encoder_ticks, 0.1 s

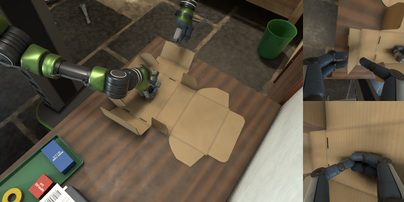R joints -17 10 75 62 -65 79, 548 57 8, 26 37 -89, 11 -93 -35, 0, tips 0 -7 128, 12 3 130, -12 1 125. L joints 19 15 87 52 -109 84, 549 263 89, 8 -18 -98, -2 -98 18, 26, tips 0 22 129, 12 -21 131, -12 -21 131. Torso joints 653. Base. Camera 799 -376 745, -27 44 -86, 85 53 1
1852,2158,2900,2759,1312,2941,0,0,-7,128,12,3,130,-12,1,125,2259,2219,3034,2637,812,2999,26,0,22,129,12,-21,131,-12,-21,131,653,0,0,2048

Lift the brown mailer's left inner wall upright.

1854,2158,2869,2786,1323,2906,0,0,-6,128,12,3,130,-12,8,131,2258,2216,2986,2621,840,2965,26,0,22,129,12,-21,131,-12,-21,131,652,0,0,2048
